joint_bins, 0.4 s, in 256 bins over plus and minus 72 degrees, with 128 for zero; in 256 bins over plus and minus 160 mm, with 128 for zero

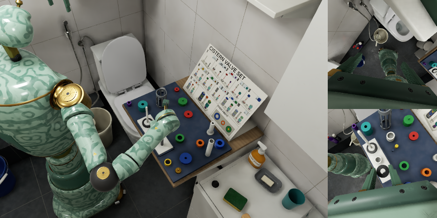R joints 108 129 -102 120 -102 90 -80, 231 -505 162, 35 33 -88, 68 -73 0, 34. L joints 135 38 -113 84 162 -121 83, 477 246 392, 0 0 -100, 0 -100 0, 110. Torso joints 420. Base. Camera -319 -826 1115, 53 30 -79, 50 -87 1

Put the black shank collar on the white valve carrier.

126 127 125 123 130 128 114 71 128 128 128 128 128 128 128 255 128 128 128 128
